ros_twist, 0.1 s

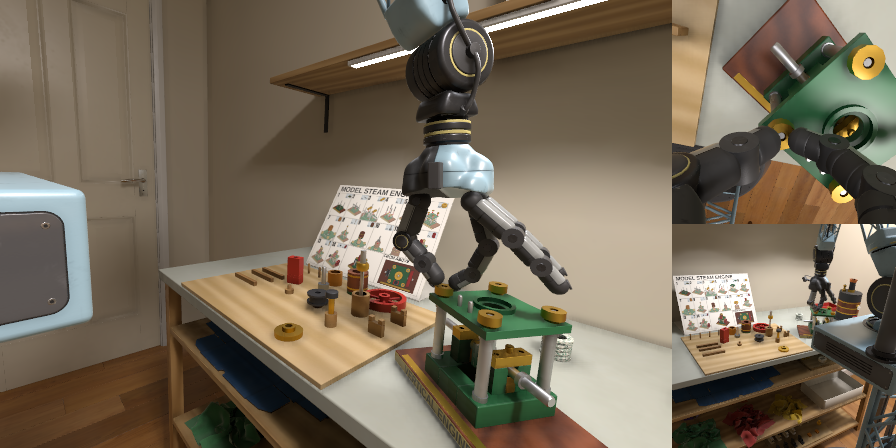R 560 -171 967, 3 -8 -100, 19 -98 9, 5, tips 0 -15 169, 30 126 156, 0 13 174, -30 126 155. Camera 132 -349 1096, 73 66 -15, 68 -74 5

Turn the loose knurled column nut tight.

twist: {linear: {x: -0.002, y: -0.001, z: 0.005}, angular: {x: -0.01, y: 0.01, z: -1.94}}
gripper: {position: 0.000}
thumb: {thumb_x: 0.000, thumb_y: 0.000, thumb_z: 0.000}
index: {index_x: 0.000, index_y: 0.000, index_z: 0.000}
middle: {middle_x: 0.000, middle_y: 0.000, middle_z: 0.000}
ring: {ring_x: 0.000, ring_y: 0.000, ring_z: 0.000}
